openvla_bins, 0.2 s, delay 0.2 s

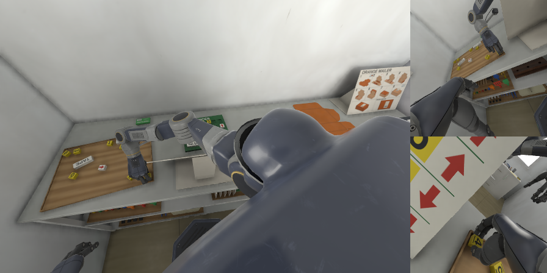R -295 199 699, 0 61 79, 32 75 -58, 20, tips 15 30 123, 24 65 125, 6 66 124, -10 40 63, -21 39 57. L -325 386 399, 0 61 79, 46 70 -54, 96, tips 15 12 123, 21 -106 124, 4 -106 125, -13 -107 122, -28 -104 102. Base. Head -47 52. Camera 705, 0 -61 -79

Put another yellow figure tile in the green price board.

128 112 107 128 128 128 14 128 124 131 129 131 129 128 131 130 128 128 127 128 128 127 128 128 128 128 128 128 255 128 128 128 128 128 128 128 128 128 128 128 128 128 128 128 128 128 128 128 128
